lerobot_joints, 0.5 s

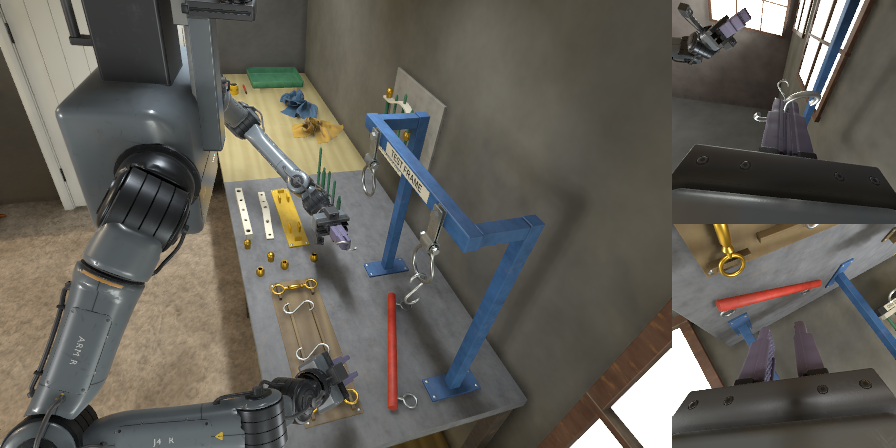R joints -32 38 16 122 -50 -6 62, 379 -267 149, 59 60 -55, -44 80 41, 26. L joints 14 54 -57 107 -3 33 40, 407 71 205, 31 -95 8, 95 31 -3, 4. Torso joints 504. Base. Camera 238 -751 941, 13 77 -63, 99 -9 9
{"right_j1.pos": -31.9, "right_j2.pos": 38.4, "right_j3.pos": 16.4, "right_j4.pos": 121.9, "right_j5.pos": -50.1, "right_j6.pos": -5.8, "right_j7.pos": 62.4, "right_grip.pos": 28, "left_j1.pos": 13.8, "left_j2.pos": 53.7, "left_j3.pos": -56.6, "left_j4.pos": 106.7, "left_j5.pos": -3.0, "left_j6.pos": 33.3, "left_j7.pos": 39.6, "left_grip.pos": 4, "t1.pos": 503.7, "forward.pos": 0.0, "left.pos": 0.0, "turn_left.pos": 0.0}

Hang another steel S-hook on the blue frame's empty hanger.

{"right_j1.pos": -37.9, "right_j2.pos": 30.9, "right_j3.pos": 9.5, "right_j4.pos": 127.8, "right_j5.pos": -36.6, "right_j6.pos": -33.7, "right_j7.pos": 47.1, "right_grip.pos": 28, "left_j1.pos": 1.1, "left_j2.pos": 51.8, "left_j3.pos": -46.3, "left_j4.pos": 111.9, "left_j5.pos": 12.3, "left_j6.pos": 29.8, "left_j7.pos": 54.7, "left_grip.pos": 0, "t1.pos": 503.7, "forward.pos": 0.0, "left.pos": 0.0, "turn_left.pos": 0.0}
